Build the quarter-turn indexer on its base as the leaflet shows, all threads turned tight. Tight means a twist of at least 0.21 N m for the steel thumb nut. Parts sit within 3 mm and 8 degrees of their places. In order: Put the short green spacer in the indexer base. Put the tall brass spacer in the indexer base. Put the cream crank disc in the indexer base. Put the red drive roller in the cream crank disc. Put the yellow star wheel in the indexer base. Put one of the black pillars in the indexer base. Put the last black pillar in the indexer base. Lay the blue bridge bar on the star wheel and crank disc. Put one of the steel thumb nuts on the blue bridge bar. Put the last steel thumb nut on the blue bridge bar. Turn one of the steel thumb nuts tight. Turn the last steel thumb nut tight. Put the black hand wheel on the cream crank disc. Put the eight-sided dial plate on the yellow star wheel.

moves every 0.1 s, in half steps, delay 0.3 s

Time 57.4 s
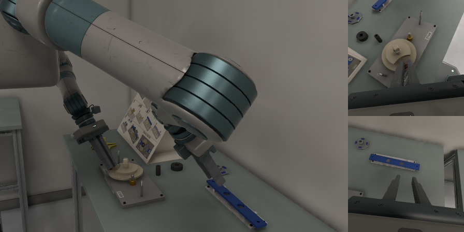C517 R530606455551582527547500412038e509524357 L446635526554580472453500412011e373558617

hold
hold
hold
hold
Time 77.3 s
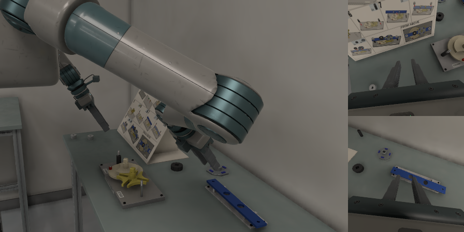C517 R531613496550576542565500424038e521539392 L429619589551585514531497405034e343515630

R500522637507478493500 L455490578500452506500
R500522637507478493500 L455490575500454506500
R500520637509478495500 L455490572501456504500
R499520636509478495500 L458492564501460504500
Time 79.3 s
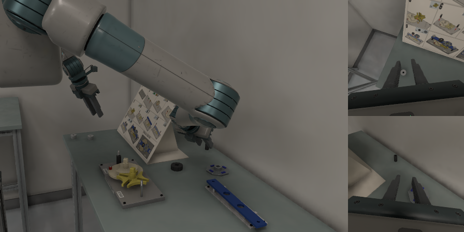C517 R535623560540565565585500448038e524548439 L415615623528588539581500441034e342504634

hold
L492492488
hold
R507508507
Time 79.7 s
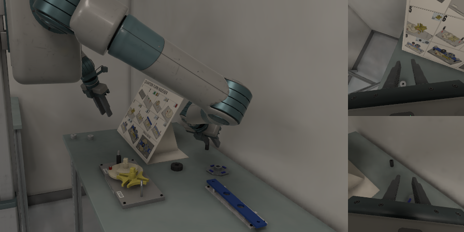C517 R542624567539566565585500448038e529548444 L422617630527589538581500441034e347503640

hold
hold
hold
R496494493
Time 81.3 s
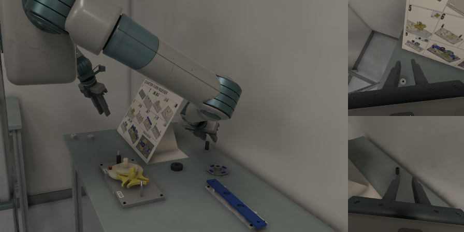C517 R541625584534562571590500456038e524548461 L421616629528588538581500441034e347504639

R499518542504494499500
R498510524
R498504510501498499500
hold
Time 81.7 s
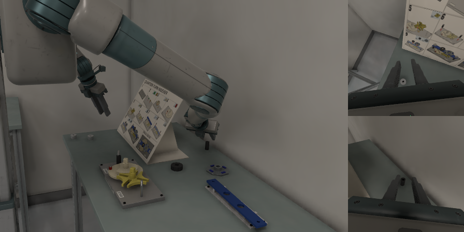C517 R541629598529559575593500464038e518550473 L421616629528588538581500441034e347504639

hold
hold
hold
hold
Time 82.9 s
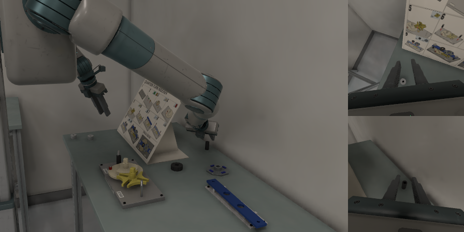C517 R541630601529559576594500465038e517551474 L421616629528588538581500441034e347504639

R498526504
R500520500
hold
R499504499
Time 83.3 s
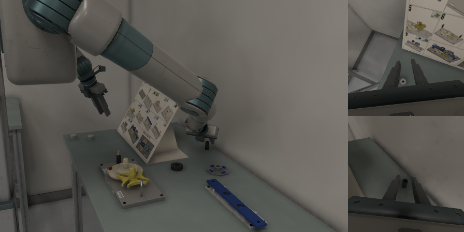C517 R541636602529559576594500465038e513554477 L421616629528588538581500441034e347504639

hold
hold
hold
R500496497500500500462
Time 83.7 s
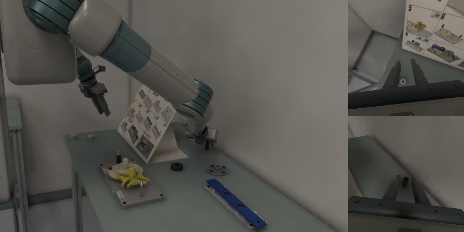C517 R542638602529559576594500465038e511555478 L421616629528588538581500441034e347504639

hold
hold
hold
R497498497
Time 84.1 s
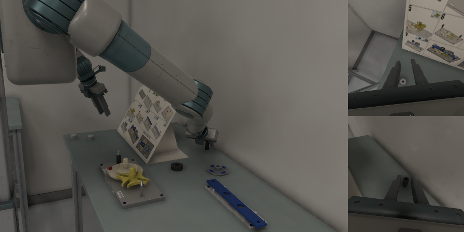C517 R542639602529559576594500465017e511555478 L421616629528588538581500441034e347504639

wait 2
R497472494
R493448487
R481428463
R464426435500498500500
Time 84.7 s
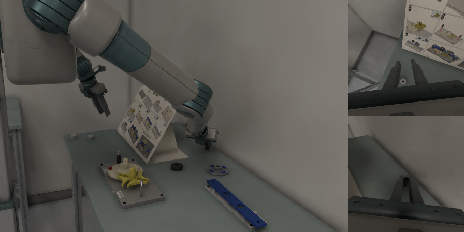C517 R541638602529559576594500465017e512555478 L421616629528588538581500441034e347504639

R447440409500496500500
R437458392500494500500e543498385
R431472383501492501500e530510381
R430480379501492501500e522514380 L497498497
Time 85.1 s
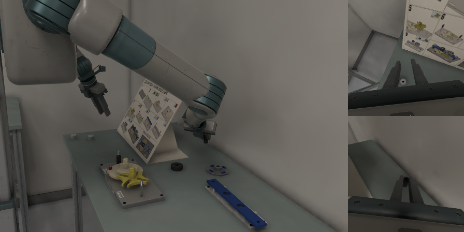C517 R537626594529559576594499465017e522549466 L421616629528588538581500441034e347504639

R430484379e515514384
R429486378500494500500e509512387
R429484378500494500500e502510388
R429486378500494500500
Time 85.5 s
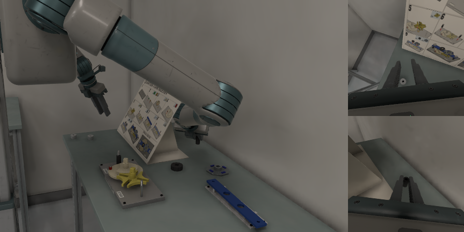C517 R525622574526559577595500468017e526551445 L421616629528588538581500441034e347503639

R429486378500494500500
R429486378500494500500
R429486378501494501500
R429486378501494501500
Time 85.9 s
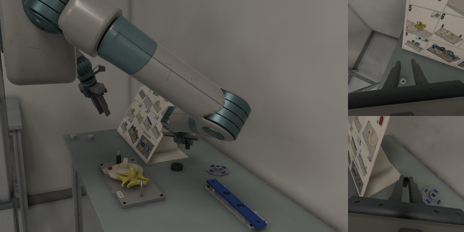C517 R513620553523559577596500471017e526553426 L421616629528588538581500441034e347503639

R429486378500494500500
R429484378500494500500
R430484379500494500500
R429484378500494500500
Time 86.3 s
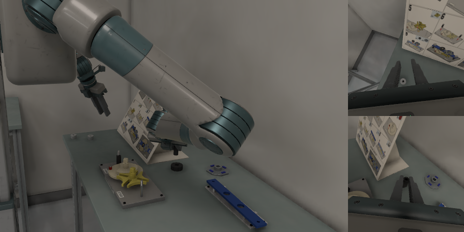C517 R503618535521559578597500474017e524553411 L421616629528588538581500441034e347503639

R430486379501494499500
R430484379503494500500
R431488383501494501500
R437492392501494501500
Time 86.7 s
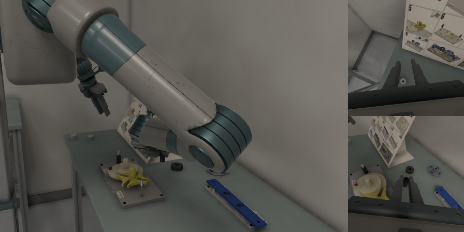C517 R491615514518559578597500477017e518552392 L421616629528588538581500441034e347503639

R450506415
R465522440500496500500
R480528467
R491524484
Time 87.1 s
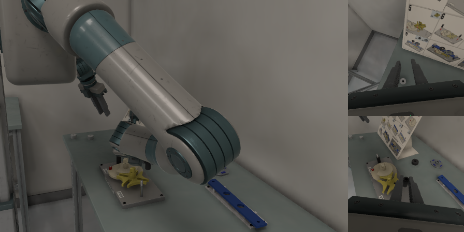C517 R479614493515559579598500481017e507547369 L421616629528588538581500441034e347503639

R497516494
hold
hold
hold
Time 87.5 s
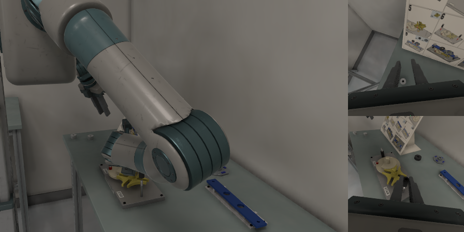C517 R476618489515559580598500482017e504548366 L421616629528588538581500441034e347504639

hold
R499498499
R499500499
R500502500
R500508500
R500510500
R499516499
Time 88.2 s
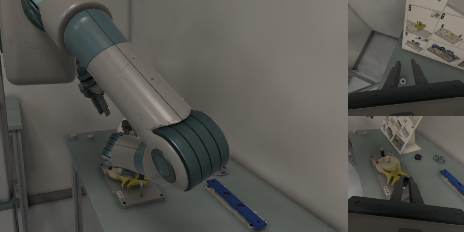C517 R476618489515559579598500482017e503548366 L421616629528588538581500441034e347504639

R499524499
R499532499
R499536499
R497538497
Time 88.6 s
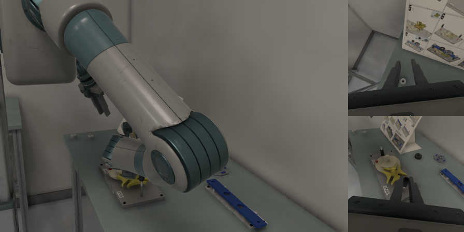C517 R476620490515559579598500482017e503549366 L421616629528588538581500441034e347504639

R500538497
R497538497
R499538499
R499532499e497516511
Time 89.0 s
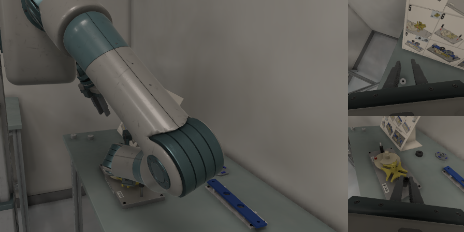C517 R476626490515559580598500482017e501552367 L421616629528588538581500441034e347504639

R499524499e500510508
hold
R499506499
hold
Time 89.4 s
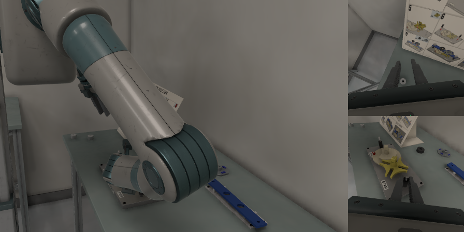C517 R476633490515559580598500482017e500555369 L421616629528588538581500441034e347504639

hold
hold
R500498497500500500539
hold
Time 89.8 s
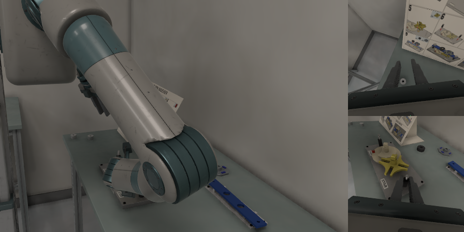C517 R476635490515559579598500482017e500555369 L421616629528588538581500441034e347504639

hold
hold
hold
hold
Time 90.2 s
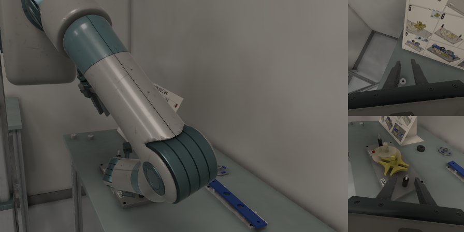C517 R476635490515559579598500482056e500555369 L421616629528588538581500441034e347504639

R499496499
R500476497
R504452499500502500500
R517430498498508507500
R533426497495518513500
R548440496491534525500
R561462495488550536500
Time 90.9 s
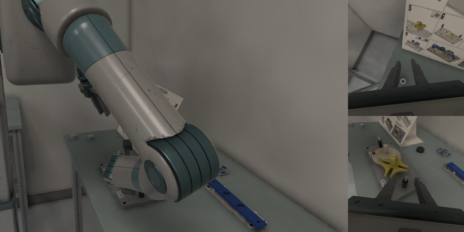C517 R477631490515559579598500482056e501554368 L421616629528588538581500441034e347504639

R571482494485560545500
R578494492484564548500
R582500491484566548500
R584502490485568545500
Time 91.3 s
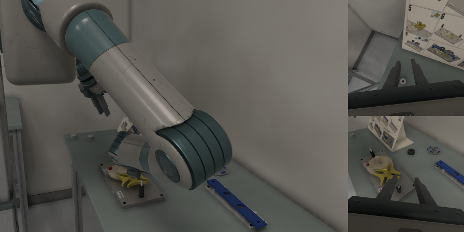C517 R484621489520565573593511465056e505548368 L421616629528588538581500441034e347504639

R582502491487568542500e537488539
R579504491487570542500
R579506491489572541500
R579506491488572539500
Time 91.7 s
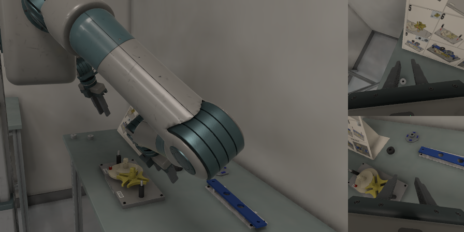C517 R498621488525577558566530431056e511546373 L421616629528588538581500441034e347504639

R578508490488572536500
R578508490489574535500
R577510491489574532500
R577512491489576532500
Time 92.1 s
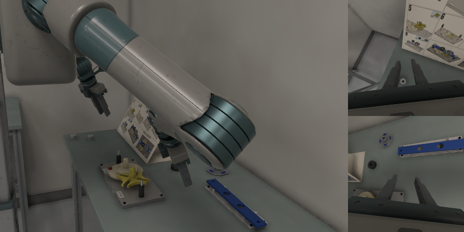C517 R514622487525589539517535408056e518544381 L421616629528588538581500441034e347504639

R574512491488576531500
R574512491488576531500
R572512492488576528500
R572514492487576526500
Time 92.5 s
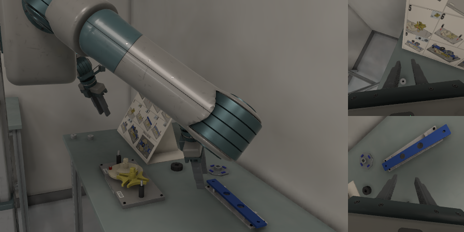C517 R528624485520595522469528409056e521545388 L421616629528588538581500441034e347503639

R562516493488576525500
R554516493488572522500
R544522494490558518500
R538530494493540513500
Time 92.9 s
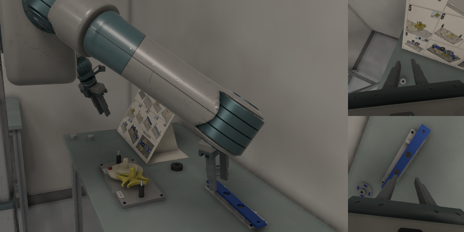C517 R539627484511599509433515428056e524545394 L421616629528588538581500441034e347503639

R528536498496522507500
R517538498
R507526499
R503514497
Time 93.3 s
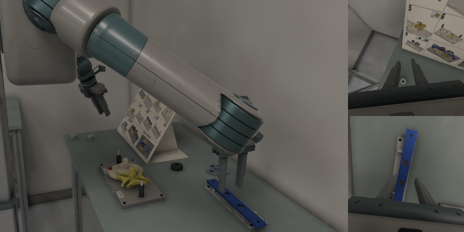C517 R547631484501600501410501456056e525548402 L421616629528588538581500441034e347503639

hold
hold
hold
R499512499
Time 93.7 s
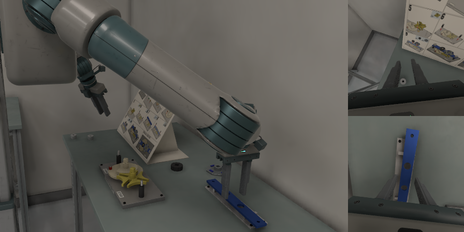C517 R550636484499600500408499460056e525550405 L421616629528588538581500441034e347503639

R500526497
R500532497e497508508
R500528497
R499516499
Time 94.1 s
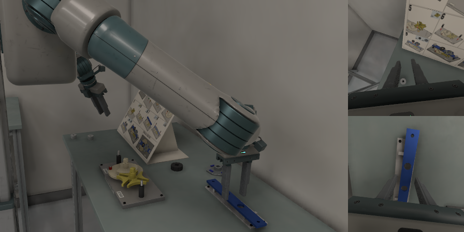C517 R550638484500600500408499460056e524551405 L421616629528588538581500441034e347503639

hold
hold
hold
R500498497501500499460
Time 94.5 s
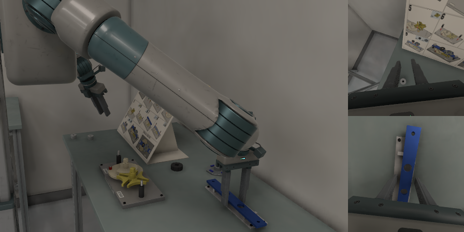C517 R550642484500600500408499460056e524552406 L421616629528588538581500441034e347503639

R500498497501500499460
R500498497500500500460
R499498499500500500490
R499498499500500500490
R499498499500500500490
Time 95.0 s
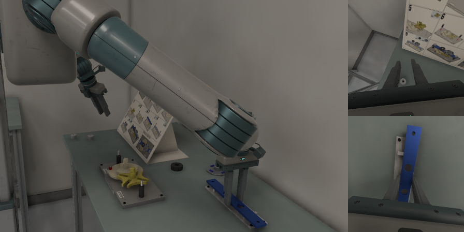C517 R550642484500600500408500460035e524552406 L421616629528588538581500441034e347503639

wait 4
R494476500
R484454504
R459438514
R427440525
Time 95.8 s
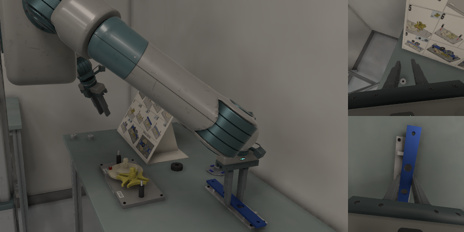C517 R550642484500600500408500460035e524552406 L421616629528588538581500441034e347503639

R399452535500498500500
R383464539
R374474544
R373478546
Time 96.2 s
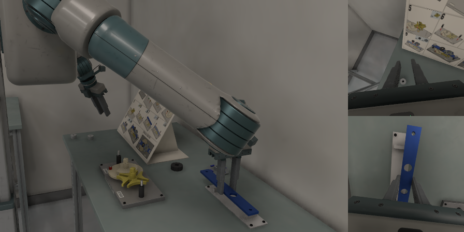C517 R542632487500600500408500460035e525550405 L421616629528588538581500441034e347503639

R373478546
R374478544
R373478543
R374478544501498501500
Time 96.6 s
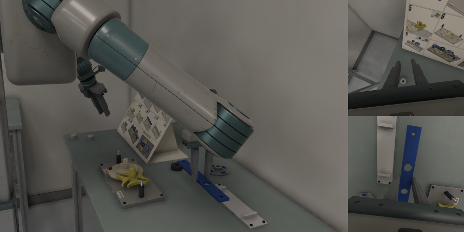C517 R518628496501600500409501459035e523555411 L421616629528588538581500441034e347503639

R373478546
R373480546
R373478546e483524596
R374478544500498500500e491506604
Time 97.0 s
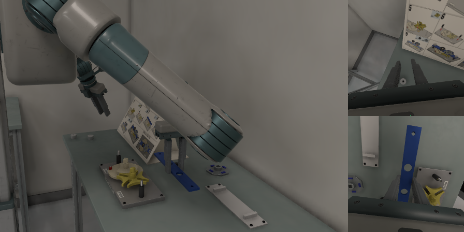C517 R497624504500600500409500459035e519562422 L421616629528588538581500441034e347503639

R380480542e501488612
R387486538e501482609
R411502529e500482588
R439516519e494494558
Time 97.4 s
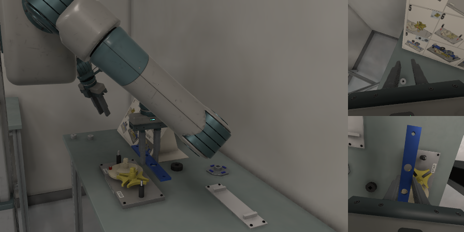C517 R478621511501600500409501458035e517565435 L421616629528588538581500441034e347504639

R467524509e492502527
R484522501
hold
R497504497
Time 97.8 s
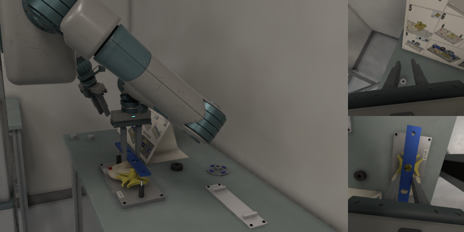C517 R464622517501600500409501458035e517563450 L421616629528588538581500441034e347504639

hold
hold
hold
hold
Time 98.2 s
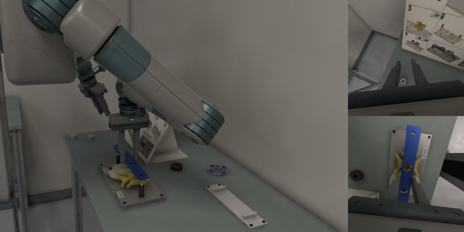C517 R463625517500600500409500458035e516564451 L421616629528588538581500441034e347504639

R500502497
R500506497
R500510497
R499510499
R499510499
R499510499
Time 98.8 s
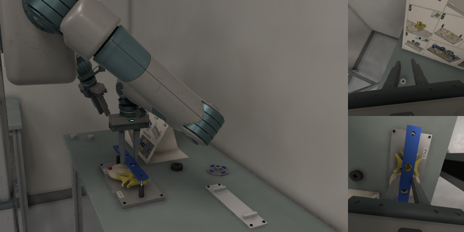C517 R463626517500600500409500458035e516564451 L421616629528588538581500441034e347504639

hold
hold
R499500496
hold
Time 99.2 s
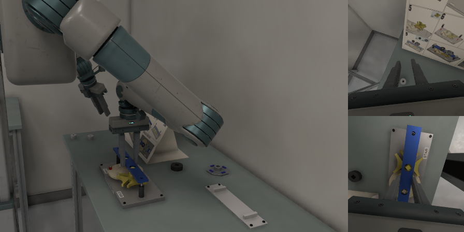C517 R463628517500600500409500458035e515565450 L421616629528588538581500441034e347504639

hold
hold
R499502499
R497508497500498500500
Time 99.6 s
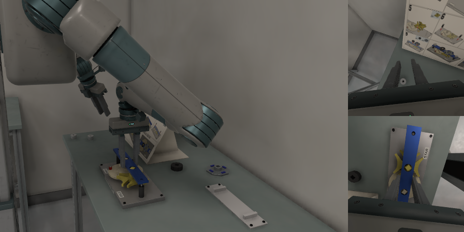C517 R463628517500600500409500458035e515565450 L421616629528588538581500441034e347504639

R497512497
R499512496
R500514497
R500516497
hold
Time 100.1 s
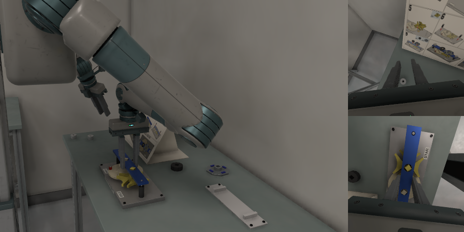C517 R463630517500600500410500457035e514566450 L421616629528588538581500441034e347504639

R499504499
hold
hold
R499500499500500500516 L483512488503500497514
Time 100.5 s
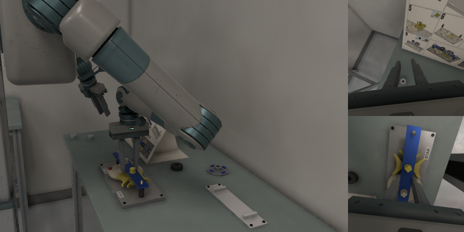C517 R463633517500600500410500457035e514567449 L421616629528588538581500441034e347504639

L467528479506500495500
L444548467510502493500
R499496496 L433562461512502492500
R499476496 L433566458512502492500
R500452494 L443564466512502492500
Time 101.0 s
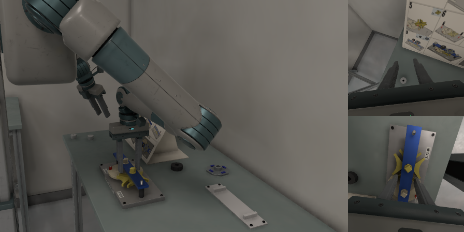C517 R463633517500600500410500457051e514567449 L419618628529587539581500441048e347505639

R509432483500496500500 L463558475
R519428468500492500500 L478548485
R533442447500480500500 L490530493
R543460432500466500500
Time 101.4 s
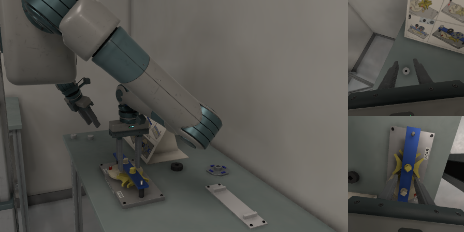C517 R463628517500600500410500457051e516565450 L407631621534583545580500440048e347516637

R551474417500458500500
R556478408500454500500 L500498497
R559478403500454500500 L500498497
R559478400497454500500
